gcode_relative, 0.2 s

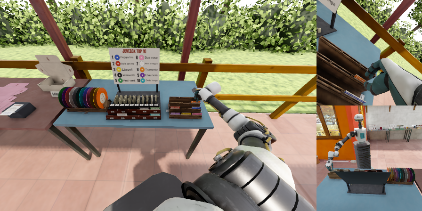R 454 -654 122, 6 -4 -100, 84 -53 7, 13, tips 15 33 124, 24 61 125, 6 60 125, -10 40 66, -22 39 59. Base. Head -32 43. Camera 76 -50 680, 60 -38 -70, -52 -85 1

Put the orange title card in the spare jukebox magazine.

G91 G1 X1.1 Y-0.6 Z-10.2
